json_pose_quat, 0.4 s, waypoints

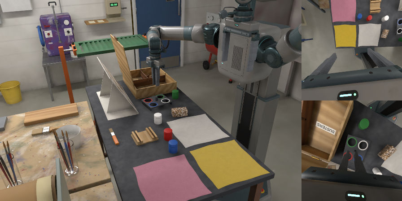R 430 -327 135, 0 0 -100, -19 98 0, 20. L 369 273 441, 0 0 -100, 0 -100 0, 128. Base. Camera 1091 976 791, -38 -80 -47, -89 45 -4
{"right": {"position": [0.430, -0.327, 0.135], "rotation": [0.001, -0.095, 0.996, 0.002], "gripper": 0.020}, "left": {"position": [0.369, 0.273, 0.441], "rotation": [0.000, -1.000, 0.000, 0.000], "gripper": 0.128}, "base": [0.000, 0.000, 0.000]}

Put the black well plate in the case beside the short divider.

{"right": {"position": [0.442, -0.300, 0.078], "rotation": [0.002, -0.027, 1.000, -0.003], "gripper": 0.040}, "left": {"position": [0.370, 0.273, 0.441]}}
